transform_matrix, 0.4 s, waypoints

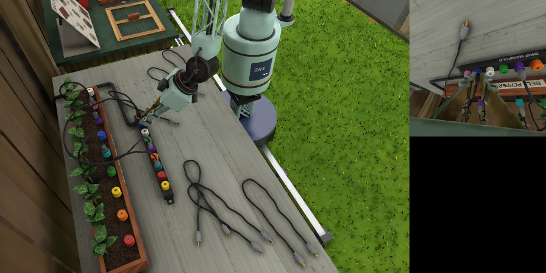R 366 -667 78, -28 -59 -76, 90 -44 1, 13. Camera 1154 -759 930, -57 24 -79, 40 92 0
matrix: 0.339 0.897 -0.284 0.366 0.678 -0.442 -0.587 -0.667 -0.652 0.006 -0.758 0.078; gripper: 0.013

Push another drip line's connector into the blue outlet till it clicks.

matrix: 0.342 0.895 -0.288 0.366 0.686 -0.447 -0.574 -0.667 -0.642 -0.002 -0.767 0.070; gripper: 0.000
